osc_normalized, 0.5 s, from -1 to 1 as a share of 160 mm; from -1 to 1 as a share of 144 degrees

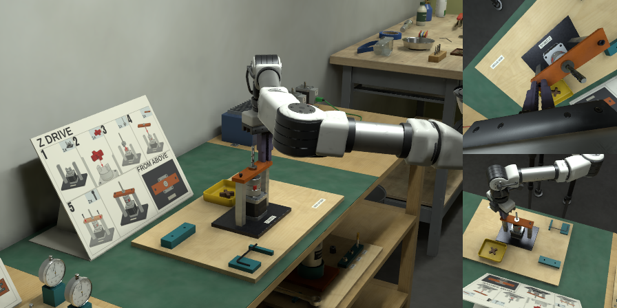R 764 -91 161, 0 -1 -100, 43 90 -1, 7. Base. Camera 24 1317 761, 48 -81 -35, -86 -51 0

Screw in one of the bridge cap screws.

[0.000, 0.004, -0.006, -0.001, -0.001, -0.006, 0.60, 0.000, 0.000, 0.000]
